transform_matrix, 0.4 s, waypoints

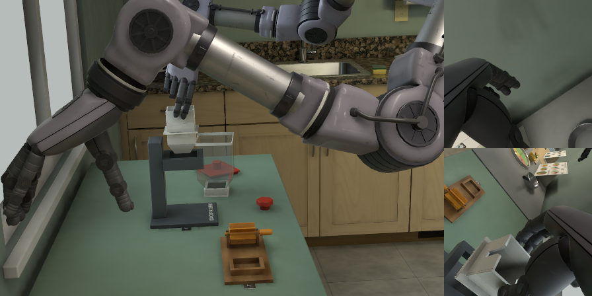R 489 -496 284, 28 1 -96, 1 100 1, 52, tips 15 12 124, 23 79 125, 5 79 125, -12 42 56, -28 40 51. L 592 425 389, 0 0 -100, -100 0 0, 96, tips 15 12 123, 26 -105 124, 5 -106 125, -16 -106 122, -40 -102 103. Base. Camera 445 1163 660, -3 -96 -28, -100 4 -4
right matrix: -0.959 0.009 0.284 0.489 0.012 1.000 0.009 -0.496 -0.284 0.012 -0.959 0.284; gripper: 0.052; thumb: 0.015 0.012 0.124; index: 0.023 0.079 0.125; middle: 0.005 0.079 0.125; ring: -0.012 0.042 0.056; little: -0.028 0.040 0.051
left matrix: 0.001 -1.000 0.001 0.592 -1.000 -0.001 0.000 0.425 0.000 -0.001 -1.000 0.389; gripper: 0.096; thumb: 0.015 0.012 0.123; index: 0.026 -0.105 0.124; middle: 0.005 -0.106 0.125; ring: -0.016 -0.106 0.122; little: -0.040 -0.102 0.103
base: 0.000 0.000 0.000

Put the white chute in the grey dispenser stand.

right matrix: -0.959 0.012 0.282 0.489 0.013 1.000 0.002 -0.496 -0.282 0.006 -0.960 0.274; gripper: 0.037; thumb: 0.018 0.050 0.114; index: 0.021 0.060 0.121; middle: 0.005 0.058 0.119; little: -0.028 0.040 0.050
